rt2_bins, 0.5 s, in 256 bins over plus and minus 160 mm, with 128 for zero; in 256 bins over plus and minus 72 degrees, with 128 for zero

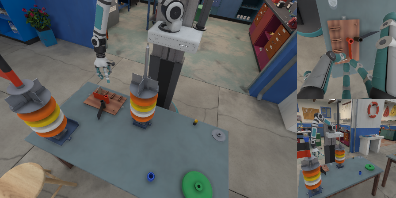R 350 -361 234, 19 11 -97, 53 -85 1, 18, tips 0 -17 147, 113 -37 129, 10 14 147, -10 14 147, -108 -35 133. Base. Camera 1007 197 913, -65 -19 -74, -37 93 8

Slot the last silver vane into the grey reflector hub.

0 113 72 70 128 130 102 226 128 128 128 128 128 128 128 128 128 128 128 128 128 128 128 128 128 128
